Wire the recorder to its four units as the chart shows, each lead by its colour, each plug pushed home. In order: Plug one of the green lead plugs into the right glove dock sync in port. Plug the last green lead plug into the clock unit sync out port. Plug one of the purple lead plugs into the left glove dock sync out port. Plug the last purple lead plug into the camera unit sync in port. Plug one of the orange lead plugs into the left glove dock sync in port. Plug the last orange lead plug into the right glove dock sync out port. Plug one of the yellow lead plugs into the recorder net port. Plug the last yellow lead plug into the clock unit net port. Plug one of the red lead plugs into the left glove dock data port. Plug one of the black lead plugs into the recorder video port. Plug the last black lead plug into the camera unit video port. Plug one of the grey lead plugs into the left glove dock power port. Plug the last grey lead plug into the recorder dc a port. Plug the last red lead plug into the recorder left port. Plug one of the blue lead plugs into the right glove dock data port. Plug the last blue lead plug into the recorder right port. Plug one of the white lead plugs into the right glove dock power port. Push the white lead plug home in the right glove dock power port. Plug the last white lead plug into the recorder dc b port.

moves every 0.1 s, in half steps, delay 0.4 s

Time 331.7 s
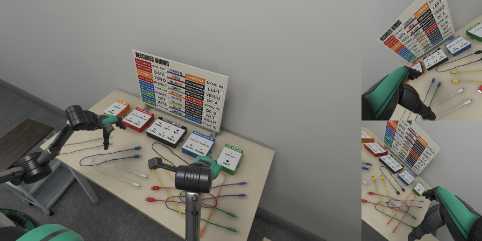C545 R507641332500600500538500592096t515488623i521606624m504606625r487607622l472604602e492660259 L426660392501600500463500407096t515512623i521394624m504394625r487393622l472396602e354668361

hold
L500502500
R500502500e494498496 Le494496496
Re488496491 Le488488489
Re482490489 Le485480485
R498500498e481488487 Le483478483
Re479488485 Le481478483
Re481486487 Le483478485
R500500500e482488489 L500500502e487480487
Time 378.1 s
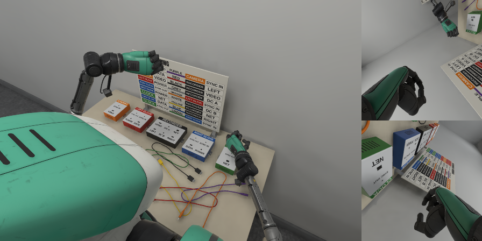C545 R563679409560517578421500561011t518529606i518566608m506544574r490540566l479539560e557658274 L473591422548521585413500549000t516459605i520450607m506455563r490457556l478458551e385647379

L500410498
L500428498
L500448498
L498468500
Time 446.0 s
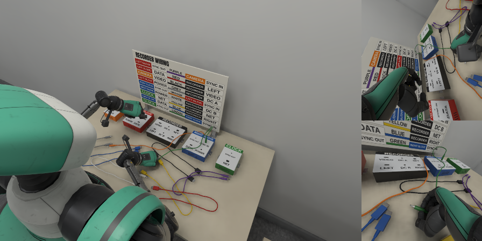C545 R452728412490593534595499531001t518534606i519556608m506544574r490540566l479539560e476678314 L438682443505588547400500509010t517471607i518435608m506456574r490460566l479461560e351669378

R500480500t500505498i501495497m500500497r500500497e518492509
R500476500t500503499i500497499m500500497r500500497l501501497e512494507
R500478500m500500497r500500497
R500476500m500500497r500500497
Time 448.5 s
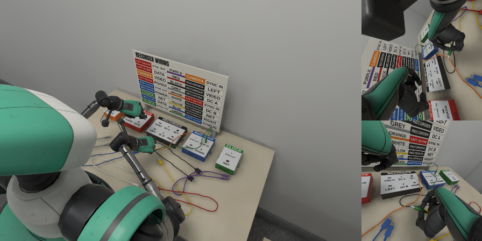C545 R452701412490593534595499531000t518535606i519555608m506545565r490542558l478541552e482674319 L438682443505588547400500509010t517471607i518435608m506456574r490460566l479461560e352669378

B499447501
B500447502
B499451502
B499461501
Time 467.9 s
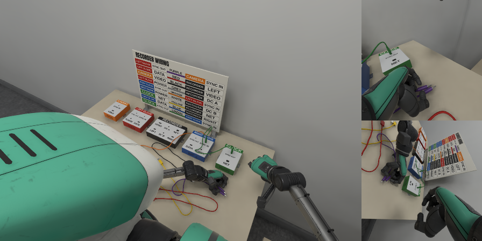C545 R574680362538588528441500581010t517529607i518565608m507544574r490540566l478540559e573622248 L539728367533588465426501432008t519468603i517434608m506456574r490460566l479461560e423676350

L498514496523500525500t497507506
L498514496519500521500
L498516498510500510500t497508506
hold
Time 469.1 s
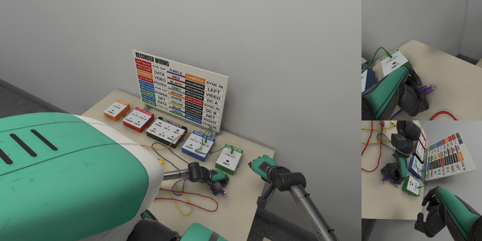C545 R574680362538588528441500581010t517529607i518565608m507544574r490540566l478540559e573622248 L539727367522594476426500433011t517472606i517434608m506456574r490460566l479461560e426675350

L489464518t502494496
hold
hold
hold
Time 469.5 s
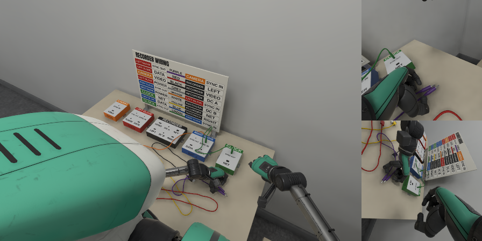C545 R574681362538588528441500581010t517529607i518565608m507544574r490540566l478540559e574622248 L537723370522595476426500433017t515478611i517434608m506456574r490460566l479461560e424675352

R521500489 L502450496508516506500t500498500i500505500e505482526
R537500478 L504406492516532511500t500492500e514464547
R533498481 L507400488521544515500i500505500
R514500493 L505432486523550517500t500498500i500505500
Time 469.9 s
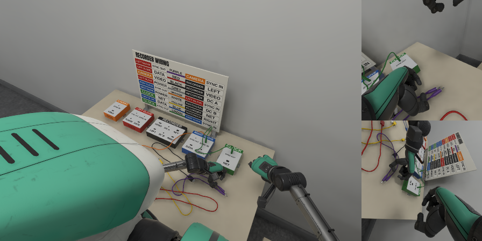C545 R574681362538588528441500581010t517529607i518565608m507544574r490540566l478540559e573622248 L536719372522595476426500433011t517472607i517434608m506456574r490460566l479461560e423674353

R502500500 L505460486527554515500t500500499
L505476488528554511500i500503500
L507490488528554509500t500498500
L507496488530554505500t500500499i500502499
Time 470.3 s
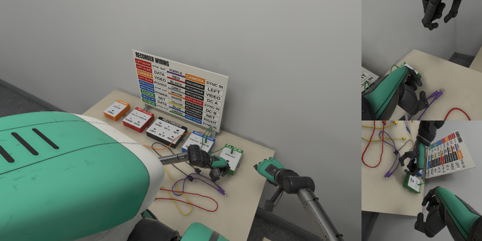C545 R579680359538588528441500581010t517529607i518565608m507544574r490540566l478540559e573620246 L536705371512598482415501447003t517466607i518439608m506457574r490460566l479461560e426669360

L505500486530554503500t501497498i501505497m500500498r500500498l500500498
L503504488530554499500t500501500i500501499m500499500r500500499l500500499
L505510488530554497500t500498500i500502499m500500499
L505516488530554493500t500500501i500497501m500500501r500500501l500500501
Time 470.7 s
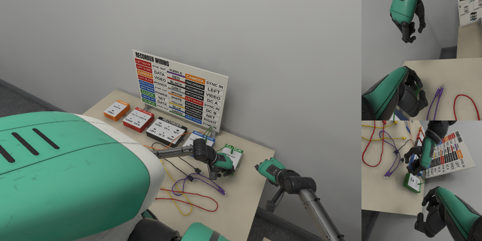C545 R579681359538588528441500581010t517529607i518565608m507544574r490540566l478540559e573620246 L537700369499600503401500487001t517465606i518442608m506457574r490460566l479461560e430661367

L505526486528554491500t500499501
L503540488526552489500
L502562490523546487500
L502572492519538487500
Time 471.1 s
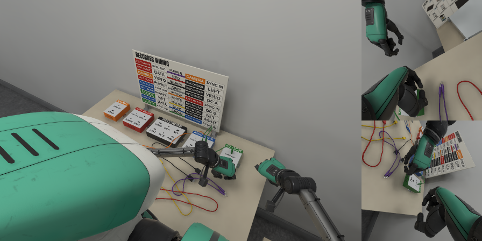C545 R579681359538588528441500581010t517529607i518565608m507544574r490540566l478540559e573620246 L538701368504598522402500520000t518465606i519444607m506456573r490460565l479461558e430659369

L500552494510524492500
hold
hold
hold
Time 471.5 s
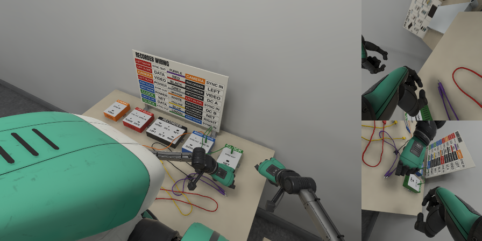C545 R579681359538588528441500581010t517529607i518565608m507544574r490540566l478540559e573620246 L540710365524590536417499556000t518464606i519442607m506456574r490460566l479461559e426660369

L506522510508500494500
L511546521515500489500
L511556521515500489500
L507548514510500490500
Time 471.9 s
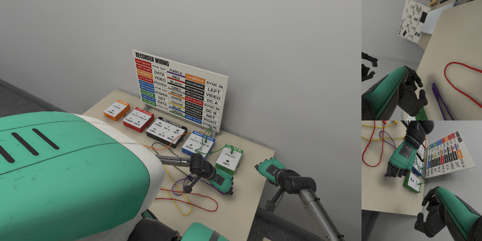C545 R579681359538588528441500581010t517529607i518565608m507544574r490540566l478540559e573620246 L540715365529588537422499562000t518464607i519442607m506456574r490460566l479461559e426661369

L506538508
L500528502
L496514496
L491510488i499500500
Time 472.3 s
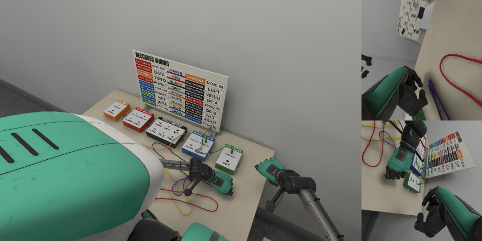C545 R579681359538588528441500581010t517529607i518565608m507544574r490540566l478540559e573620246 L542722368533584543422499562000t518464607i519442607m506456574r490460566l479461559e426663367

L485508481
L481502477t502501501
L475500471
L472500465t501500500i500500501
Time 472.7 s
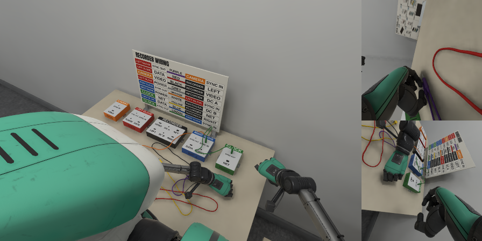C545 R579680359538588528441500581010t517529607i518565608m507544574r490540566l478540559e573620246 L542727369536582545422500562000t515463606i519442607m506456574r490460566l479461559e427665365

L470500461
L472500465
L485492481
L498480498500500502500
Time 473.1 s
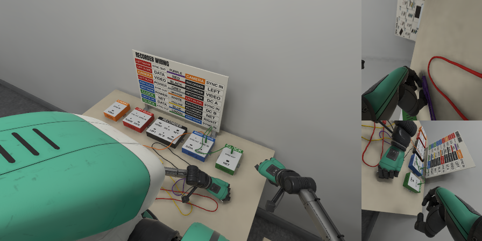C545 R579681359538588528441500581010t517529607i518565608m507544574r490540566l478540559e573620246 L538728363536582545422500562000t518464607i518442607m506456574r490460566l479461559e421668363

L504454502494500506500
L500436496485500511500e511470534
L492426490479500515500
L487428485479500517500
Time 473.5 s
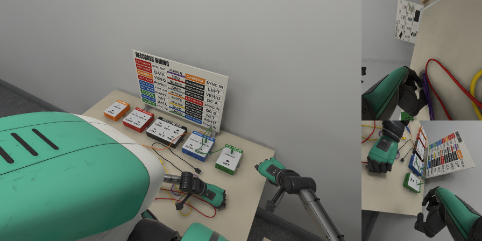C545 R579681359538588528441500581010t517529607i518565608m507544574r490540566l478540559e573620246 L533727358535582545422500562000t518464607i518442608m506456574r490460566l479461559e418669362

L487434483479500515500
L489448483481500515500
L494470492488500509500
L500488496
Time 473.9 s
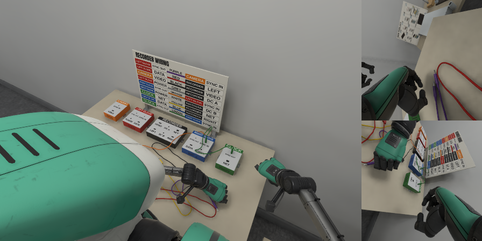C545 R579681359538588528441500581010t517529607i518565608m507544574r490540566l478540559e573620246 L533716357530588538422500562000t518464607i518442608m506456574r490460566l479461559e419665367

L500498500
hold
L500500502498496502500t500503500i500497500
L500502510486480509500t500508500i499492499
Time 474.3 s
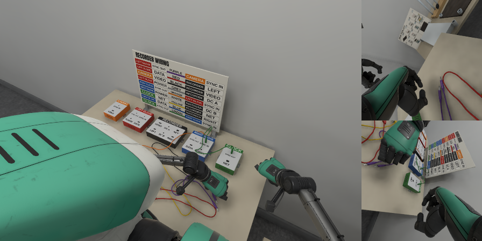C545 R579681359538588528441500581010t517529607i518565608m507544574r490540566l478540559e573620246 L531706354521594527422500562000t518464607i518442608m506456574r490460566l479461559e421661371

L497500520471462517500
L497496526463450518500
L497494528461448518500
L497492528459450514500
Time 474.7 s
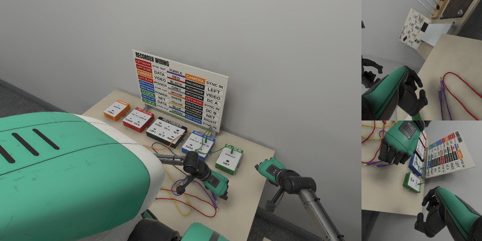C545 R579681359538588528441500581010t517529607i518565608m507544574r490540566l478540559e573620246 L531706354520595526421500561001t518465606i518441608m506456574r490460566l479461559e422661371

L497490526458450510500
L495494526458450506500
L495502526458450502500
L495518528458450498500
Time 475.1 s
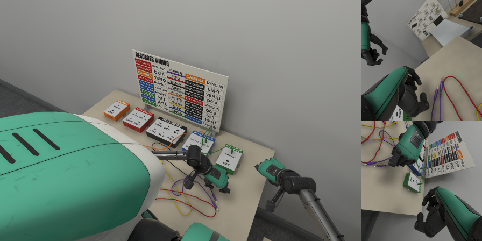C545 R579681359538588528441500581010t517529607i518565608m507544574r490540566l478540559e573620246 L530706358503600507406500535011t518472606i518434607m506456574r490460566l479461559e423662369

L495538526460450494500
L495568522466458493500
L497584516474468493500
L498560508486482495500
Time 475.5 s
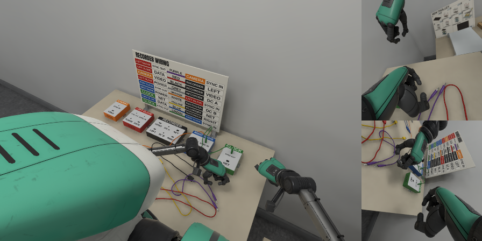C545 R579681359538588528441500581010t517529607i518565608m507544574r490540566l478540559e573620246 L529705362500597477400500500011t518472606i517434607m506456574r490460566l479461559e422664367

L500524502
hold
hold
L505518478
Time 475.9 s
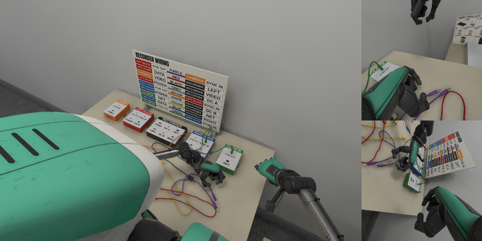C545 R579681359538588528441500581010t517529607i518565608m507544574r490540566l478540559e573620246 L529716366513589455404499471011t518472606i517434607m506456574r490460566l479461559e417670361

L508536458500502500500
L508542456
L507532470
L505526484
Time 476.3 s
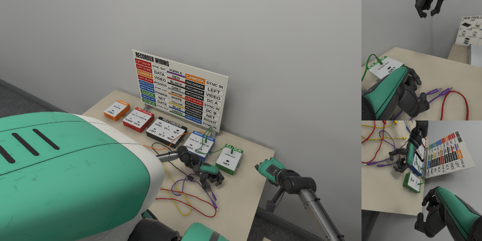C545 R579681359538588528441500581010t517529607i518565608m507544574r490540566l478540559e573620246 L529719366515588454405500468011t518472606i517434607m506456574r490460566l479461559e417672359

L500520494
hold
L498506500t499500500
hold
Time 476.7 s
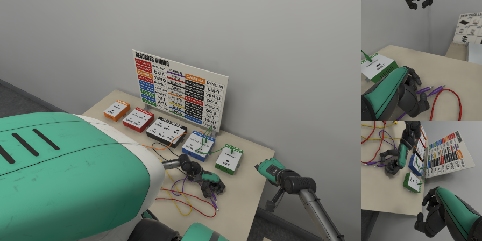C545 R579681359538588528441500581010t517529607i518565608m507544574r490540566l478540559e573620246 L530727359515588454405500469011t518472606i517434607m506456574r490460566l479461559e419674356

Lt498500501
Lt498498501i500502500
Lt499496501i501505500
L500504500
Lt499501500i500505500
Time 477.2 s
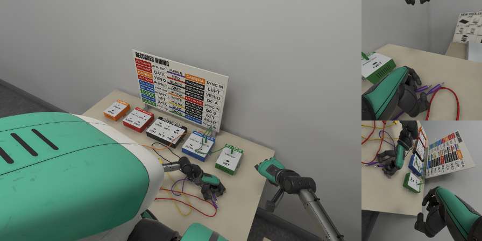C545 R579681359538588528441500581010t517529607i518565608m507544574r490540566l478540559e573620246 L530729358515588454405500469011t519471605i517434607m506456574r490460566l479461559e419674355

Li500505500
Lt499502501
Lt499502501i501505500
L498502502i501505500
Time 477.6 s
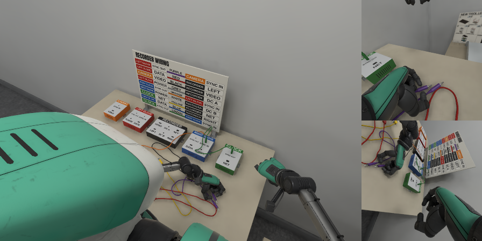C545 R579680359538588528441500581010t517529607i518565608m507544574r490540566l478540559e573620246 L530728358515588454405500468007t519469606i518438608m506456574r490460566l479461559e419674355

Li501505500
L498498502i500505500
L498492500i500505499
L498486500i500505499
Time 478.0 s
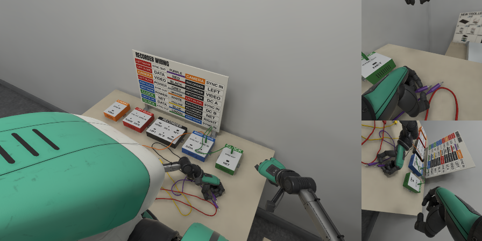C545 R579681359538588528441500581010t517529607i518565608m507544574r490540566l478540559e573620246 L530729358515588454405500469006t518471605i518443608m506457574r490460566l479461559e419674355

L500482500t499500500i500501499
L500478500t500496499i501502498m500500499r500500499l500500499
L500476500t500493498i501504497m500500497r500500497l501500497
L500476500t500499500i500501500m500500501r499500500l500500501
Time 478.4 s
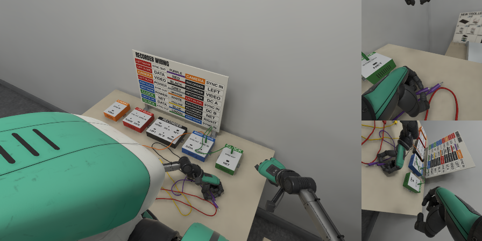C545 R579681359538588528441500581010t517529607i518565608m507544574r490540566l478540559e573620246 L530728358515588454405500469004t518472606i519449608m506457574r490460566l479461559e419674356

L500478502t500496501i499497502r500500501l500500501
L500484500t500496501m500500502l500500502
Lt500496501
Lt500497500
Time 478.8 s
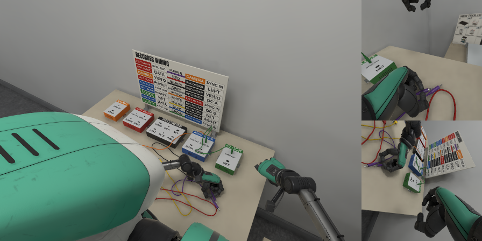C545 R579681359538588528441500581010t517529607i518565608m507544574r490540566l478540559e573620246 L530723358515588454405500469000t518467605i520453605m506457572r490460564l479461558e418673357

Lt500496500
L500500498504498502500t500499500i499494500
L498496490520488509500t500506500i499488500
L497490478535478516500t500510500i498487500
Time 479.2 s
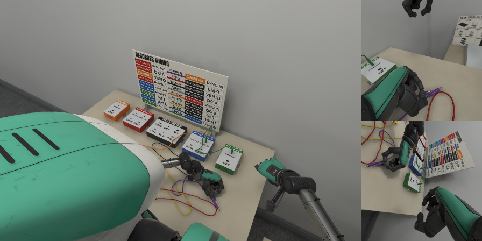C545 R579681359538588528441500581010t517529607i518565608m507544574r490540566l478540559e573620246 L530721358515588454405500469000t518464606i519449608m506457574r490460566l479461560e418673357

L497484472545470520500
L499482474545470522500
L499486484529478515500
L500494494
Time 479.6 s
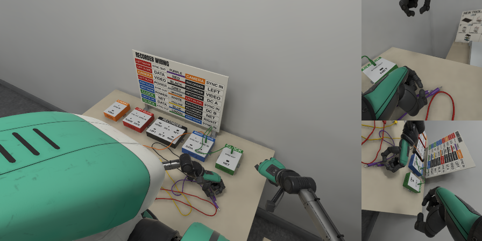C545 R579681359538588528441500581010t517529607i518565608m507544574r490540566l478540559e573620246 L530721357514592462407499464001t518465606i518441608m506457574r490460566l479461560e417674357

hold
hold
L503522488502502500500
L507544476502504500500
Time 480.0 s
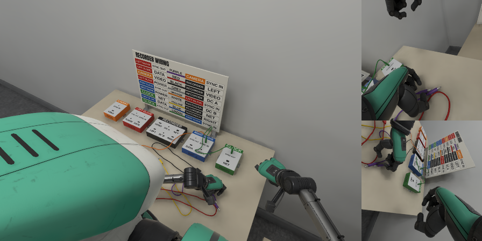C545 R580681359538588528441500581010t517529607i518565608m507544574r490540566l478540559e573620246 L529718354507599488414500448011t518472606i517435608m506457574r490460566l479461560e420676351

L507548474500504500500
L507536484
L502526492
L500520498
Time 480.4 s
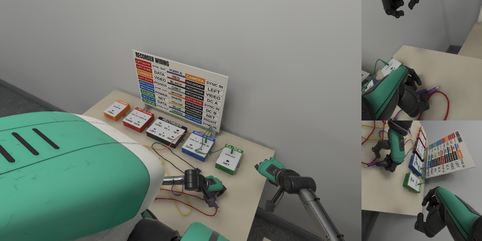C545 R579681359538588528441500581010t517529607i518565608m507544574r490540566l478540559e573620246 L530721353507599488414500449011t518472606i517435608m506457574r490460566l479461560e420676350

L500510500
L500504500
Li500499500
hold
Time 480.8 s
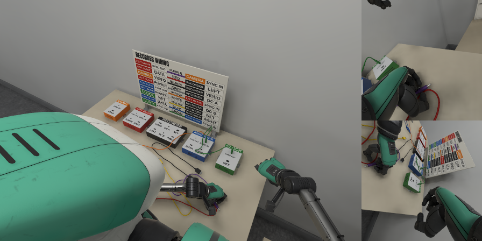C545 R579681359538588528441500581010t517529607i518565608m507544574r490540566l478540559e573620246 L531729350506599488413500450011t518472606i517435608m506457574r490460566l479461560e421678347

Lt500497500i500502500
Lt500495500i500504500
hold
Li501504500
Li500504500
Lt500499500i500504500
Lt500498500i500504500
